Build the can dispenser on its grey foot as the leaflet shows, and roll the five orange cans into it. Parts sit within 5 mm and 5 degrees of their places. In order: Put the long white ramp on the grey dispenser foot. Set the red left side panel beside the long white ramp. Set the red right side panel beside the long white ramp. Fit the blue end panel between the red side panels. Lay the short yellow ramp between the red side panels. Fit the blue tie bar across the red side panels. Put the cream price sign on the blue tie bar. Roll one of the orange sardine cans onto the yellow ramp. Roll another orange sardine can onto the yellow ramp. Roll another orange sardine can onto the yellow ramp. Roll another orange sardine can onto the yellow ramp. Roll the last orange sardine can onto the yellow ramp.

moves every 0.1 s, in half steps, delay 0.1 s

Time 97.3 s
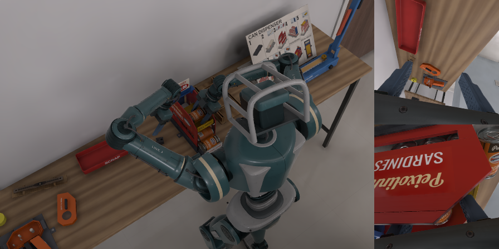C555 R497856515451586484555517419064e597803542 L448822476450585482555516418078e436755424

R508432491
R514416492500500500506
R539410497e538452501
R565412500500500500514
R578416504
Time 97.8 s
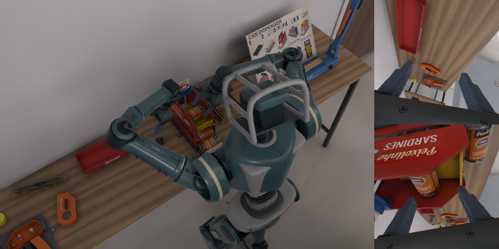C555 R501839513450585484555517418070e600795543 L448822476450585482555516418078e436755424

R576426505
R559444503
R540462503
R519480501
R506494500
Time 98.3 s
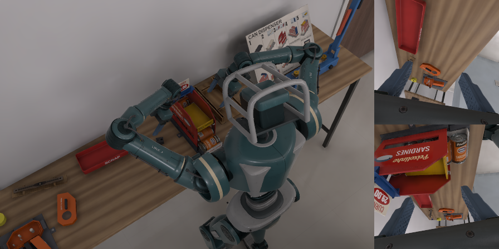C555 R518822514450585485555517418080e617788540 L448822476450585482555516418078e436755424

hold
hold
hold
hold
hold
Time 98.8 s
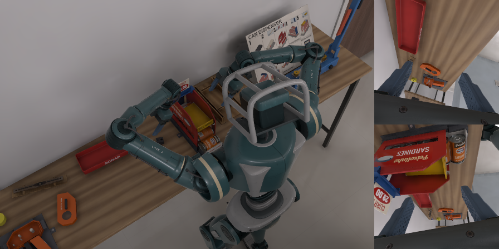C555 R519821514450585484555517418080e618788540 L448822476450585482555516418078e436755424

hold
hold
hold
hold
hold
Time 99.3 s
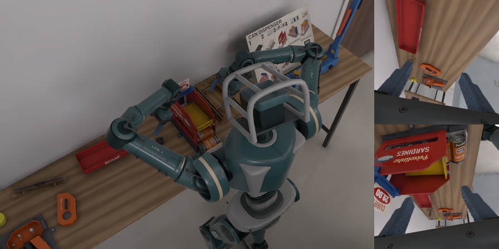C555 R519821514450585484555517418080e618788540 L448822476450585482555516418078e436755424

hold
hold
hold
hold
hold
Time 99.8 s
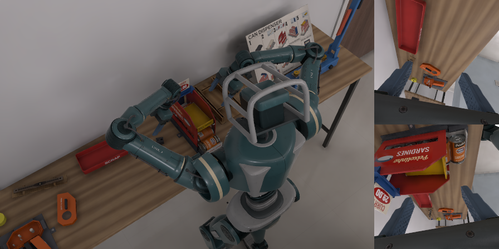C555 R519821514450585484555517418080e618788540 L448822476450585482555516418078e436755424

done
